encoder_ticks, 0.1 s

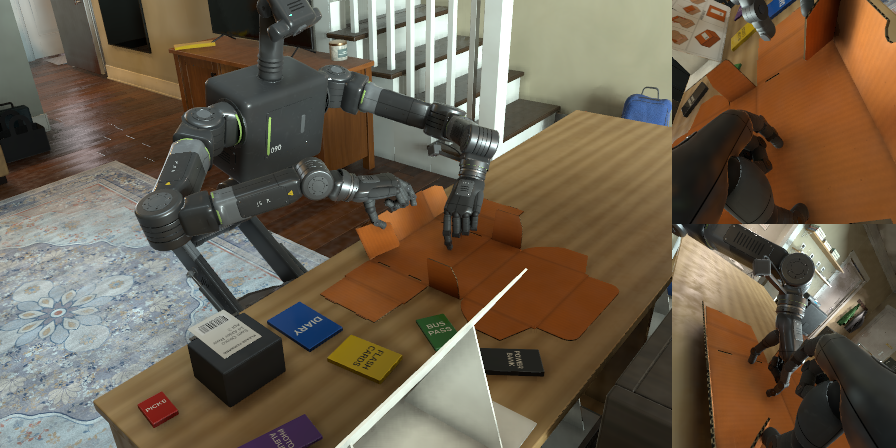R joints 85 52 -71 114 84 -34 -2, 530 -58 101, 23 41 -88, 43 77 47, 44, tips 11 6 121, 15 88 122, 6 43 74, -10 40 66, -22 39 60. L joints 85 26 -64 76 88 -70 -33, 608 57 15, 1 1 -100, -26 97 1, 45, tips 14 -5 121, 15 -88 122, 6 -44 74, -10 -40 66, -22 -39 59. Torso joints 142. Base. Camera 1282 -980 728, -63 61 -48, 72 69 -6
3017,2644,1244,3346,3003,1661,2021,44,11,6,121,15,88,122,6,43,74,-10,40,66,-22,39,60,3015,2347,1314,2911,3052,1248,1673,45,14,-5,121,15,-88,122,6,-44,74,-10,-40,66,-22,-39,59,142,0,0,2048

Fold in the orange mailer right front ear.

3016,2634,1218,3378,2986,1679,2029,42,11,8,120,15,88,122,6,43,74,-10,40,67,-21,39,60,3016,2344,1301,2907,3043,1233,1675,31,15,-5,121,18,-78,123,5,-44,74,-10,-41,66,-22,-39,59,140,0,0,2048
